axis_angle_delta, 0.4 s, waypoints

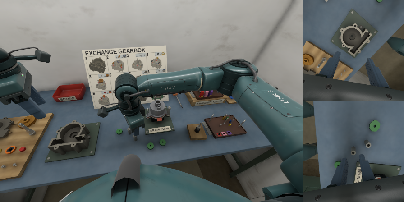R 372 18 942, -1 0 -100, 94 34 -1, 26. L 399 288 1087, 1 -1 -100, -91 -42 -1, 58. Base. Head -9 45. Camera 110 -12 1353, 70 -11 -70, -15 -99 0

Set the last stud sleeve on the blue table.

right position: 2.5 -5.1 6.1; rotation: -0.01 0.02 -1.00 19.9
left position: 0.0 0.0 0.0
base: 0.0 0.0 0.0
